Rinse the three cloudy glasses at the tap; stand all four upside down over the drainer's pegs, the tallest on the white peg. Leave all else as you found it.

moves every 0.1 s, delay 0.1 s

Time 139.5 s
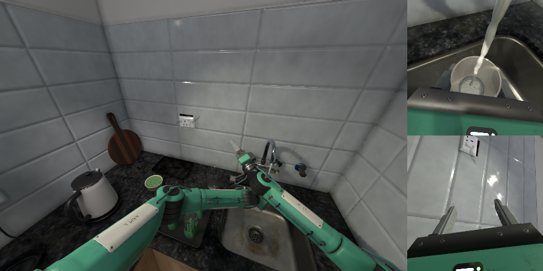C528 R536590394463474589459419459076e618626279 L586674380564561545558500418071e470605323

hold
hold
hold
hold
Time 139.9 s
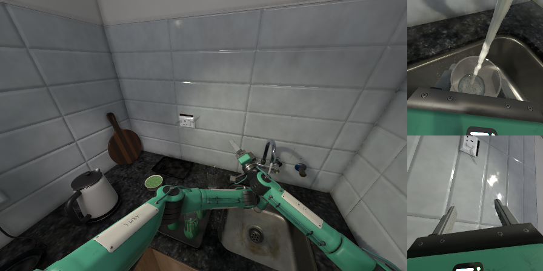C528 R536590394463474589459419459076e618626279 L586674380564561545558500418071e470605323

hold
hold
hold
hold
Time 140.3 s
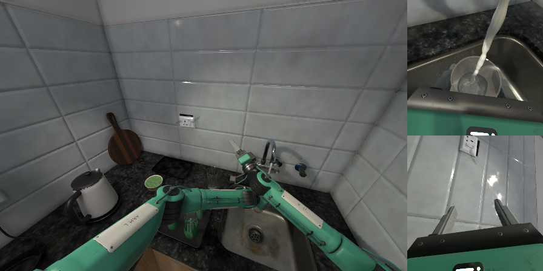C528 R536590394463474589459419459076e618626279 L586674380564561545558500418071e470605323

hold
hold
hold
hold
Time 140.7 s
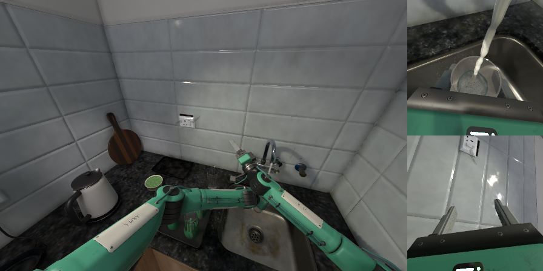C528 R536590394463474589459419459076e618626279 L586674380564561545558500418071e470605323

hold
hold
hold
hold
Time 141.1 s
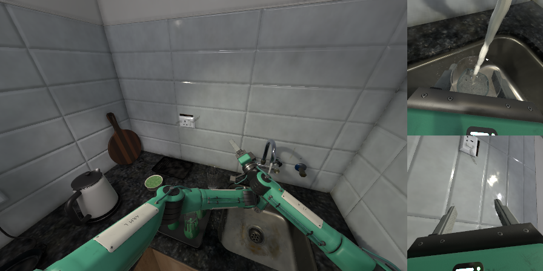C528 R536590394463474589459419459076e618626279 L586674380564561545558500418071e470605323

L494498496499500500500
R499498498500501501500 L489498492497500499500
R502498497498502504500 L483497487495500498500
R505498494495503508500 L478497482493499497500e472502507
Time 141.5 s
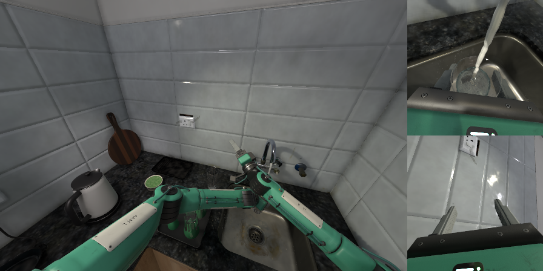C528 R536590394463474589459418459076e617627279 L584674378565562544558498418071e467605324

R510498491491505514500 L478494478489499495500e470499508
R514498488488507519500 L482491476485498493500e473495508
R518498486486508522500 L491488477482498491500
R520499485484509525500 L499486479479498491500
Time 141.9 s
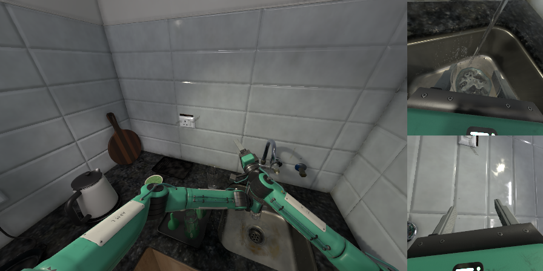C528 R541589391474480595474407473076e618628276 L576672370568564536559481421071e454605327

R520500485483509526500 L506482481478497490500
R519499484484509525500 L510480482477497489500
R519500484484510525500 L511479482476497489500
R518500484484510525500e492505503 L510478483476496489500
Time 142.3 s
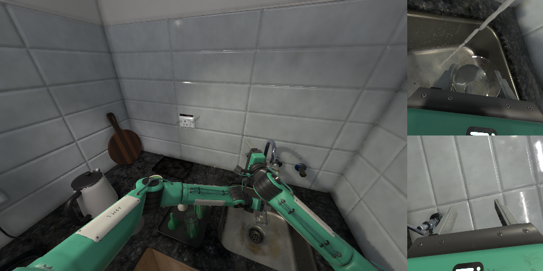C528 R550590385491498600509400499076e617631274 L578666362577562518556449435071e451600329

R518500483484509525500 L510478482477496489500
R518500481484509526500 L510479482476497489500
R517502479484508526500 L510479483476497489500
R517504477485506526500 L509478484477497489500
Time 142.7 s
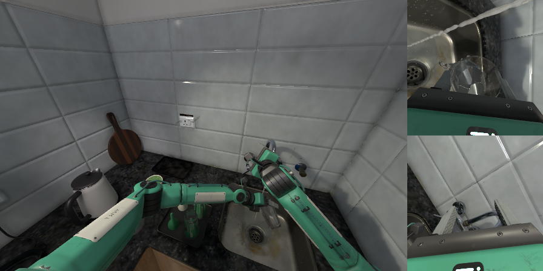C528 R559590378501522598546413519076e614633274 L583658355585552502549421462071e450605327

R518506474487504527500 L507475486477497489500
R519507471489503527526 L504472489477498489500
R519509467490502528500 L500467494478498490500e499513492
R519510464492500529500 L497462499480499491500e498506496
